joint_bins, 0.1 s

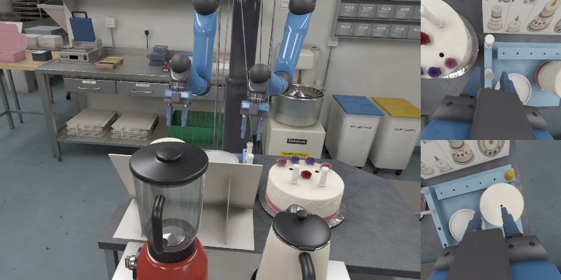R joints 19 4 123 2 -106 -5, 475 -342 210, 35 -8 -93, -22 -98 0, 46. L joints -32 25 91 -4 -94 12, 572 -73 201, 35 -13 -93, -33 -94 1, 46. Torso joints 804. Base. Camera 1598 -309 696, -89 8 -44, 7 100 3

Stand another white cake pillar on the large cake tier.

128 128 128 128 128 128 125 128 126 124 128 134 128 124 128 128 128 128
